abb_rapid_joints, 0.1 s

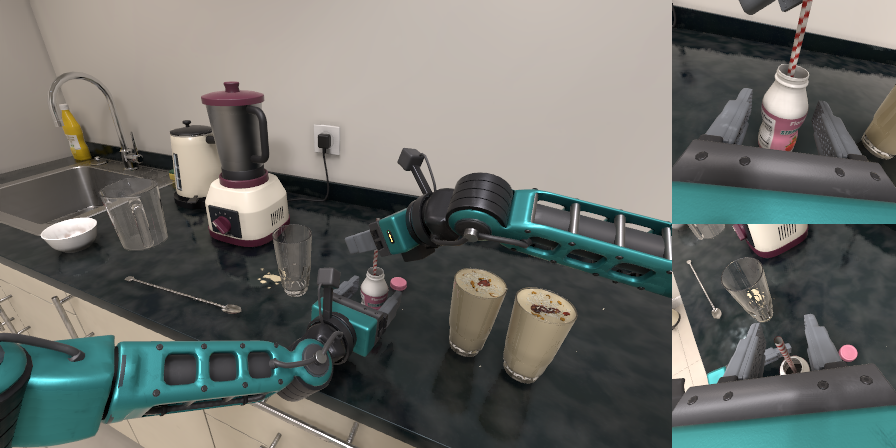R joints 59 67 -58 117 -128 49 35, 548 -242 1066, 77 28 -57, 34 -94 0, 46. L joints 77 -8 -117 69 -34 -34 -51, 525 -250 968, 61 -78 -14, -79 -62 0, 70. Torso joints 242. Camera 125 -32 1344, 83 -31 -47, -35 -94 0
T_ROB_R: MoveAbsJ [58.8,66.8,-58.3,117.0,-128.2,49.0,35.4], vmax, fine, tool0;
T_ROB_R: g_MoveTo 46.1;
T_ROB_L: MoveAbsJ [77.0,-7.9,-116.6,69.4,-33.5,-34.0,-51.1], vmax, fine, tool0;
T_ROB_L: g_MoveTo 69.7;
Set_torso [242.1];

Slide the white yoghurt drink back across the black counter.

T_ROB_R: MoveAbsJ [59.1,66.7,-58.3,117.1,-127.9,50.0,35.4], vmax, fine, tool0;
T_ROB_L: MoveAbsJ [77.2,-7.4,-116.7,70.5,-33.3,-34.6,-51.4], vmax, fine, tool0;
